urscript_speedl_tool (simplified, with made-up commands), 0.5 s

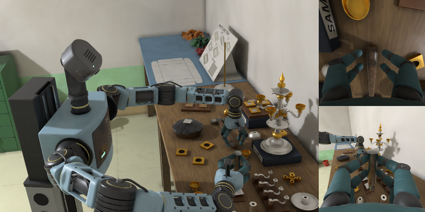R 203 733 1024, 40 0 92, 92 -2 -40, 14, tips 19 -14 131, 19 17 130, -19 16 130, -19 -15 130. L 278 939 1484, -1 100 5, -99 0 -15, 42, tips 19 29 131, 19 -29 131, -19 -29 131, -19 29 131. Base. Camera 967, -3 45 89, 100 6 0

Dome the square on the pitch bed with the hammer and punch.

right: speedl(in_tool([0.000, 0.000, 0.000, 0.00, 0.00, 0.00]), a=5)
right: rq_move(255)
right: set_thumb([-0.002, 0.000, 0.000])
right: set_index([0.000, 0.000, 0.000])
right: set_middle([0.002, 0.000, 0.002])
right: set_ring([0.000, 0.000, 0.000])
left: speedl(in_tool([-0.001, -0.001, 0.012, 0.00, 0.00, 0.00]), a=5)
left: rq_move(158)
left: set_thumb([0.000, 0.000, 0.000])
left: set_index([0.000, 0.000, 0.000])
left: set_middle([0.000, 0.000, 0.000])
left: set_ring([0.000, 0.000, 0.000])
set_base([0.000, 0.000, 0.000])
